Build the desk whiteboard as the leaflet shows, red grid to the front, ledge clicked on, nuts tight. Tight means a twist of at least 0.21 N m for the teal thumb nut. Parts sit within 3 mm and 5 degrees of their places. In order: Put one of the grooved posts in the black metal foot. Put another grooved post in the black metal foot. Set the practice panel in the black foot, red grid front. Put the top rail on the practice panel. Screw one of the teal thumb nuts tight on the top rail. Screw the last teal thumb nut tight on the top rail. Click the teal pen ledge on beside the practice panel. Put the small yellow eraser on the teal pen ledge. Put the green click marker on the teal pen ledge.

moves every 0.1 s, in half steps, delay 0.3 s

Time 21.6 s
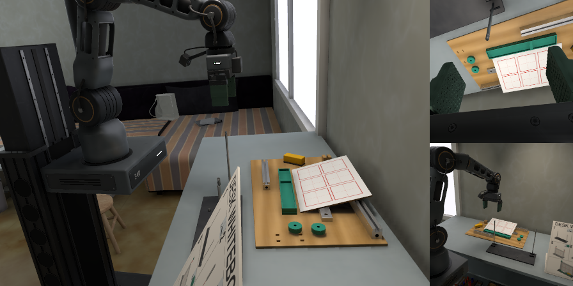C519 R503540449500600500522500597094e427466479

hold
R493494488503494500500
R479486468505488503500
R467476447509480505500
R457470432512472505500
R450466424514470507500
R451464421514468507500
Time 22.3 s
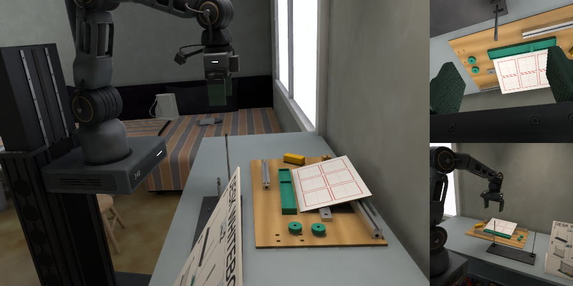C519 R500538444498600503516498599094e427466478

R451466421515468506500
R451466421515468506500
R451464421515468506500
R451464421517470504500
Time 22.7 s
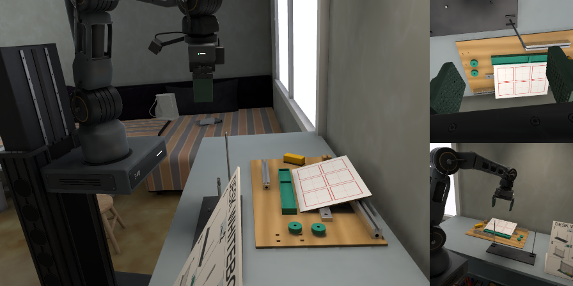C519 R491532430493599511496489599094e427467473

R451466421517470504500
R450466424515470503500
R456470435514474501500
R465478448511480501500
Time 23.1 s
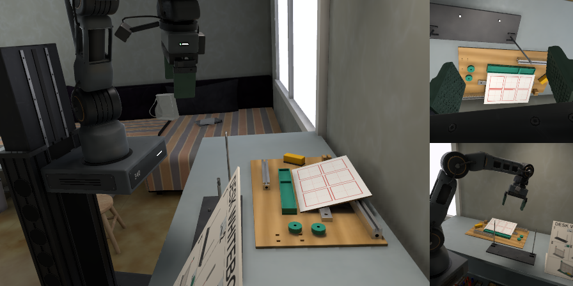C519 R479523410485596522471474592094e429470464

R480486467507486502500
R493494488
R499500498
hold
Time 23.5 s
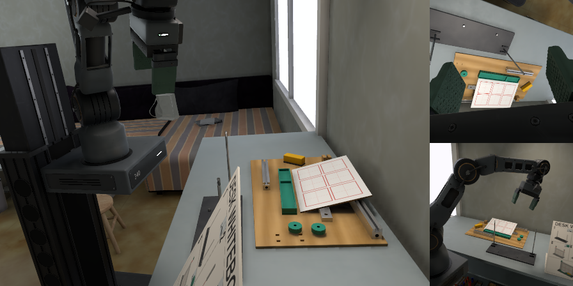C519 R470517397480594529456465583094e431475453

hold
B505500504
B518500515
B534501527
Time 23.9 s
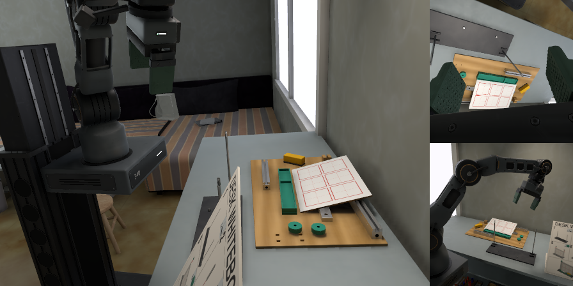C519 R469516396479593529455464582094e432476451

R508502501 B543501536
B543501535
B533501527
B518500514
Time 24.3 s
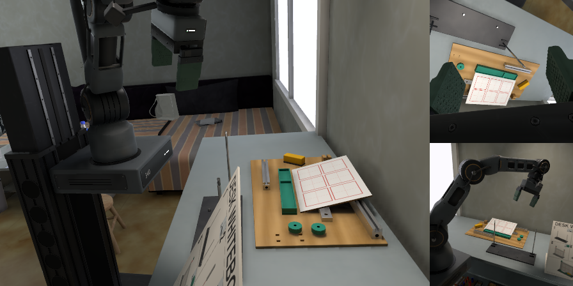C519 R484516399477593528451464579094e441476452

hold
hold
hold
hold
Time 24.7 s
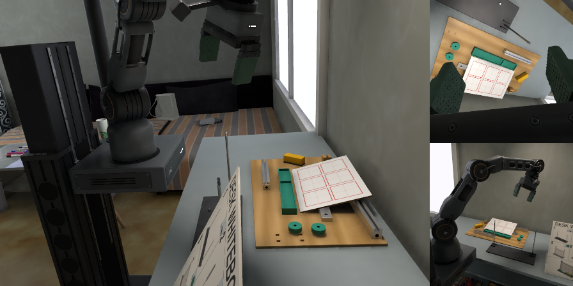C519 R503517403475593526445464576094e458476453

hold
hold
hold
R520518506498506497460
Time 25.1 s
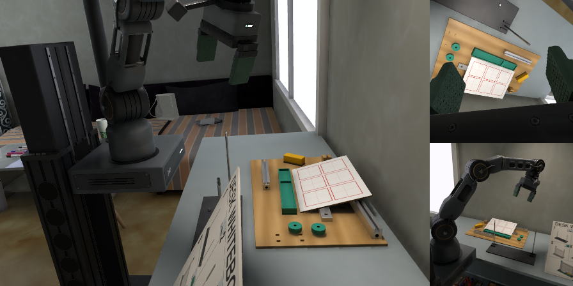C519 R501516403475593526446464576094e458476453

R540536515495512492460
R562552522494516487460
R573562524492520484500
R578568526492522484460
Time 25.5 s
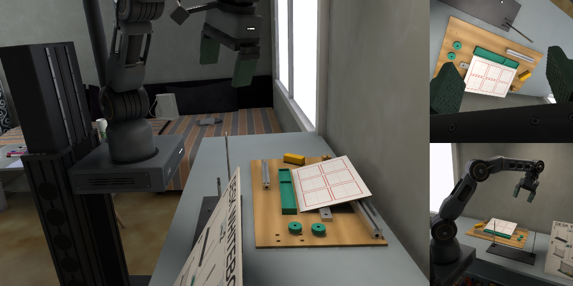C519 R504519403478594526447466578094e458476453

R579568527491522482467
R579568527491522482500
R579568527491524482500
R581570526493524481500
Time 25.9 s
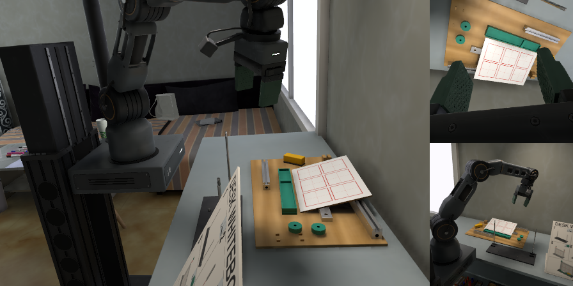C519 R520533409492597522456476587070e461477455

R579568527493522481500
R578570526494522483500
R581568526495522482500
R581568526497522481500
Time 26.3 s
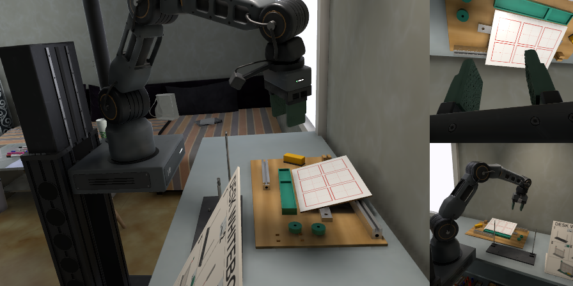C519 R537548415508598516470487594051e466479456

R579568527499522479500
R579568527498522478500
R580568525496522479500
R578566526497522481500
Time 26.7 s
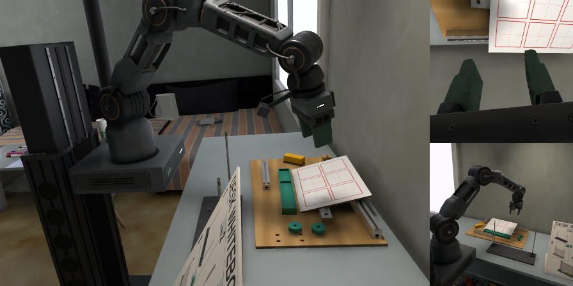C519 R552561420521597511482493598051e474484457

R576562525498522482500
R561550520499518484500
R545538514499512487500
R526520507499506491500
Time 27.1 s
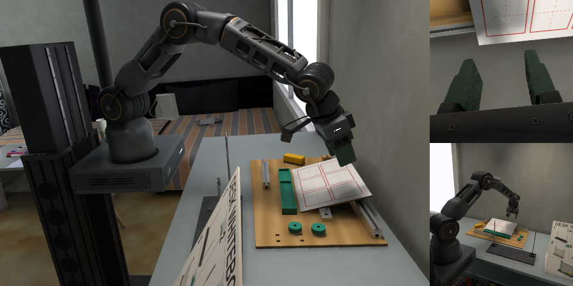C519 R571577427538592504500496600051e483492458

hold
hold
hold
hold
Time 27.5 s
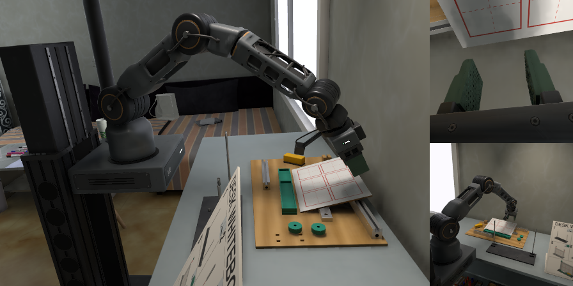C519 R580584429545589500508496600051e489498459

R508520497
R514540496498502501500
R517550494
R516544495
R508536497
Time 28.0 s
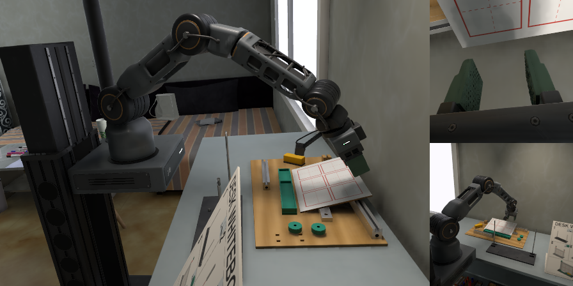C519 R580586429546589500508496600051e490500459

R503528501
R500522500
R500518500
R500512500
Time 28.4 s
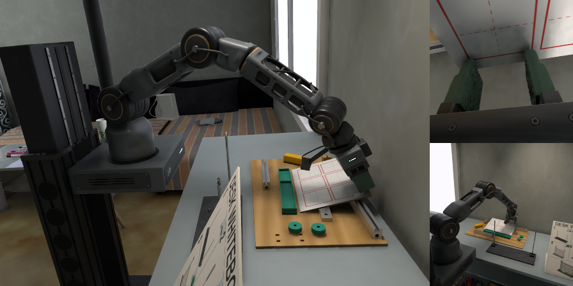C519 R583595428545589499508497600051e494507457

R498508501
hold
hold
R501508516
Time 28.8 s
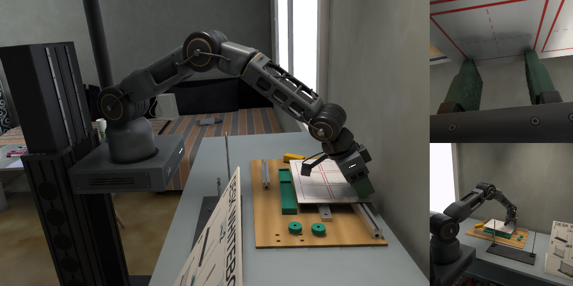C519 R583598428546589499508497600051e495509457

R501506531
R502506539
R503506538
R503504538
R503504541
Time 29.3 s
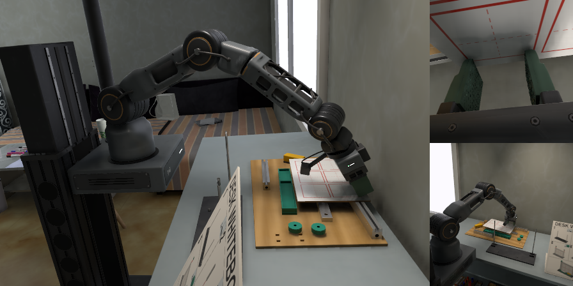C519 R583598431545589499508497600051e495508458

R502504539
R499506539
R494504539
R492504539
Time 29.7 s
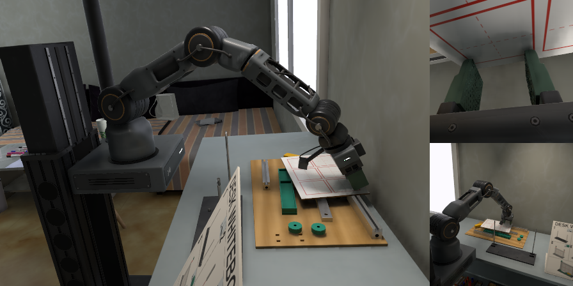C519 R584598439545589499508497600051e495506462

R491504537
R491506534
R495506522
hold
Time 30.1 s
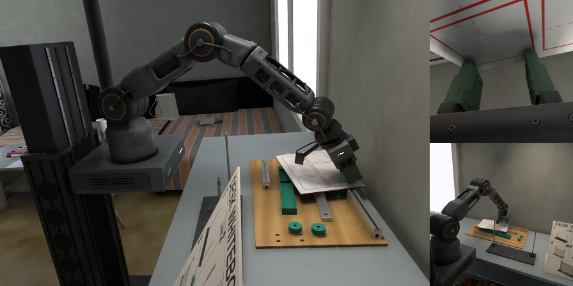C519 R584598447546589499508497600051e495503466

hold
R500508504498504501500
R502508506496508500500
R503508508497512502500
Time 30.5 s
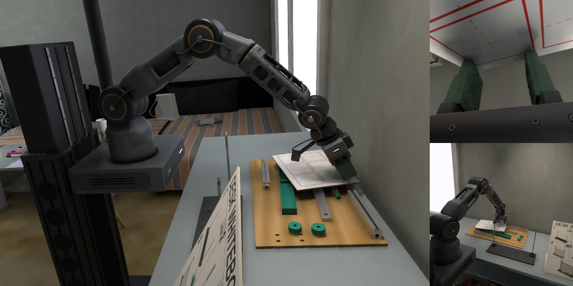C519 R582598451546589498508498600051e494502468

R504508509500514500500
R504508509500516500500
R503508508500514500500
R502508506501508502500
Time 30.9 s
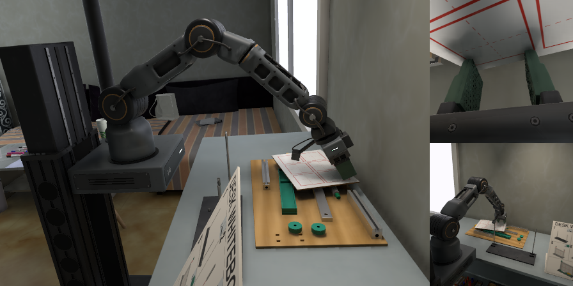C519 R583598452545589493513501599050e495502470

R499508503501504502500
hold
hold
R499490503
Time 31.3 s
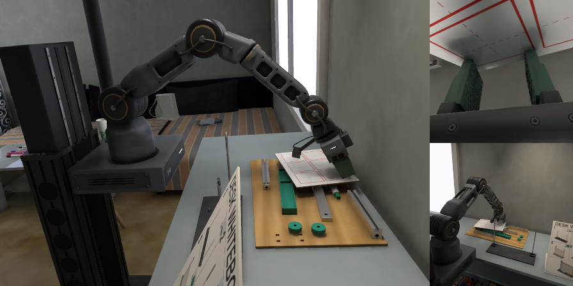C519 R584598453545589490522500598051e495502472

R497474502501502502488
R483458499501506502500
R463456495503512501500
R451472491507522503500
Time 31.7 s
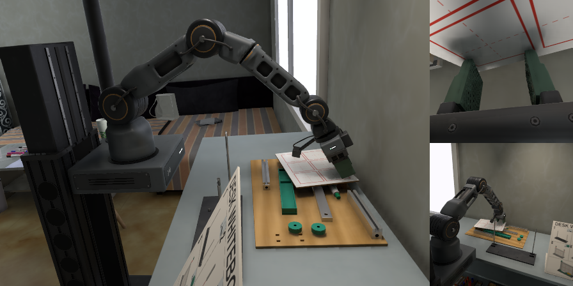C519 R583598453544589489523500597051e495501472

R445492488510530505500
R447502484510534505500
R451500479510536505500
R459500474508536505500
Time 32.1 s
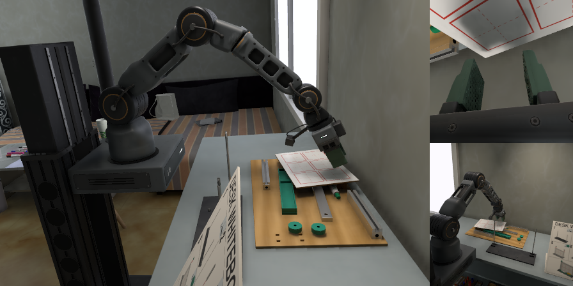C519 R577589452542590488532498595043e489493472

R468500466508536505500
R480500458508536505500
R488502451508536505500
R496502446507536503500
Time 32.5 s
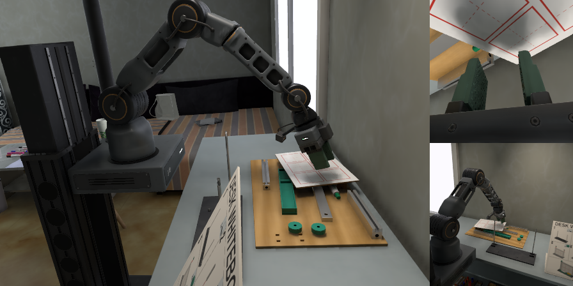C519 R566589448535592484556493582039e485489471

R499502443506536501500
R506502446504536502500
R510504449505536504500
R516506451504536502500
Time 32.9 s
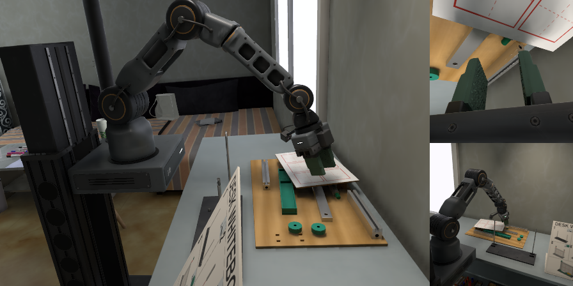C519 R563590438528594481577490563039e485490467

R522506453503536501500
R530508457503536501500
R534510461503536501500
R537512462501536502500
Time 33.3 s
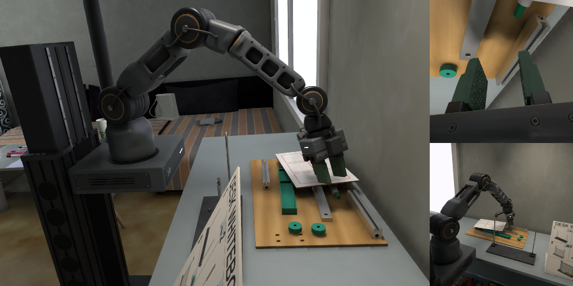C519 R565590426520595478591490540039e489496462

R537510462500536500500
R532510468500530500500
R523506476500522500500
R513504487500512500500
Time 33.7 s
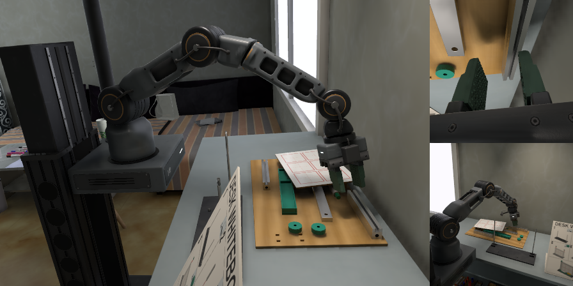C519 R572592417513596475599490513039e495508458

hold
hold
R501498502
R500502500500500500496
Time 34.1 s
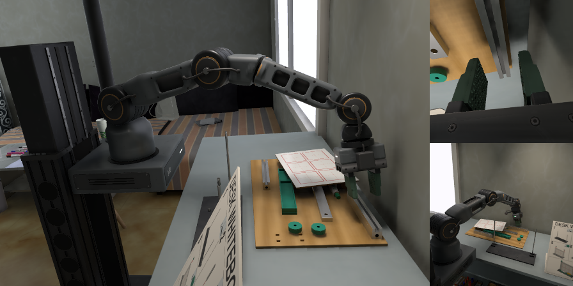C519 R577594412508596473599491495039e499520456

R501512497494500499500
R498524494490500499500
R500534496491500501500
R499540498
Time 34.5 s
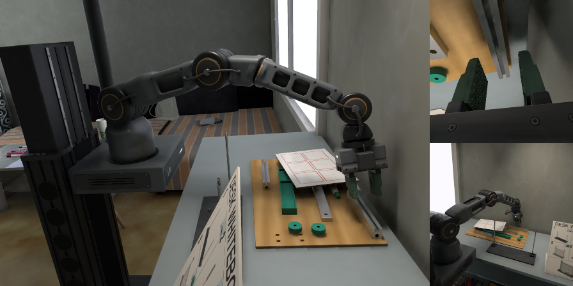C519 R577594412508596473599491495039e499520456

R500540500
R500536500
R500520500
R500506500
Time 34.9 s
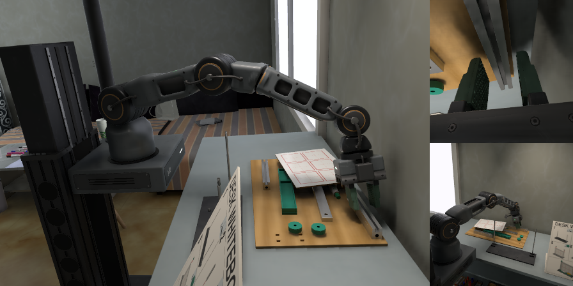C519 R577602411507595468599491496035e500524456

hold
R500500500500500500466
hold
hold
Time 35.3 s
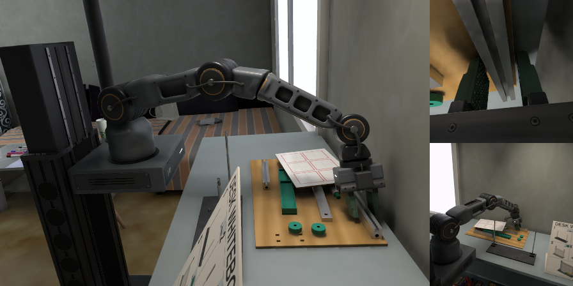C519 R577606411508594468599491496035e501527456

hold
hold
hold
hold
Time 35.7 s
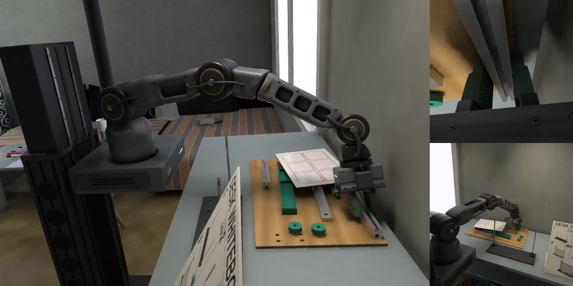C519 R577606411507594468599491496021e501527456

hold
R500474500
R498448501502500499500
R483430506508502495500
R465428513515504490500
R448432519523506488500
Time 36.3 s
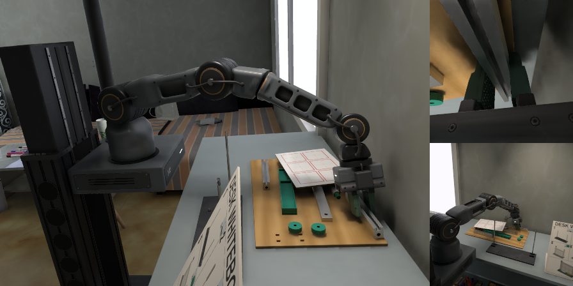C519 R577604411507594468599491496020e500525456

R438446526528508484500
R432452527530510483500
R432452527531508485500
R432452527532508484500
